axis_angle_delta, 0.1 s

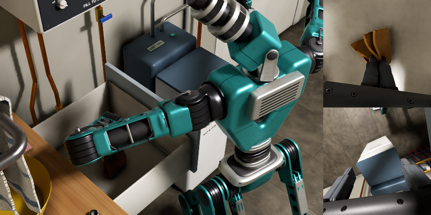R 380 -195 1018, 0 0 -100, 0 100 0, 94. L 334 356 715, 17 0 -99, -99 -2 -17, 8. Camera -669 788 2041, 59 -38 -71, -54 -84 0

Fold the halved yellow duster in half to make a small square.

right position: 0.0 0.0 0.0
left position: 0.1 0.0 -0.7; rotation: 0.07 -1.00 0.00 3.6; gripper: 0.8
